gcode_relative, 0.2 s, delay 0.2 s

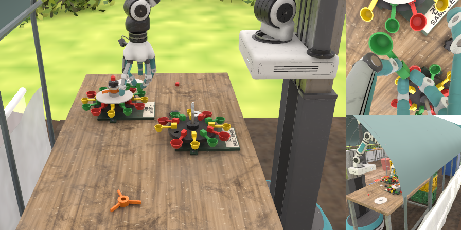R 539 192 170, 1 -1 -100, -96 27 -1, 18, tips 0 -17 146, 89 -29 145, 10 14 147, -10 14 146, -91 -30 144. Base. Camera 434 1507 722, 0 -89 -46, -100 1 -1

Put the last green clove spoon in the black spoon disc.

G91 G1 X-35.1 Y38.3 Z-20.6 A-0.3 B0.4 C13.7 S2.9
